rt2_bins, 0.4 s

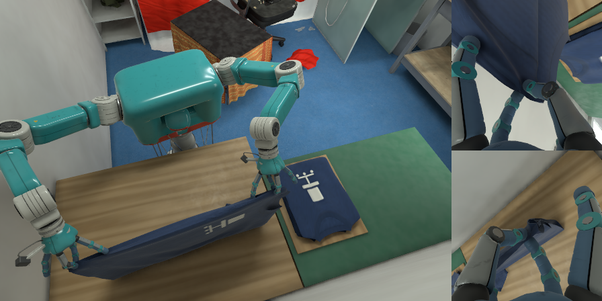R 582 -454 352, 58 -4 -82, -82 4 -58, 0, tips 0 -8 121, 75 0 122, 0 4 119, -84 0 118. L 621 168 353, 59 -4 -81, -81 6 -59, 1, tips 0 2 122, 75 0 122, 0 -12 124, -75 0 122. Base. Camera 837 -105 1132, -46 21 -86, 41 91 0

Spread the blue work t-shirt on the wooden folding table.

0 112 129 162 129 126 126 255 128 128 128 128 128 128 128 128 128 128 128 128 112 129 162 129 126 129 255 128 128 128 128 128 128 128 128 128 128 128 128 128 128 128
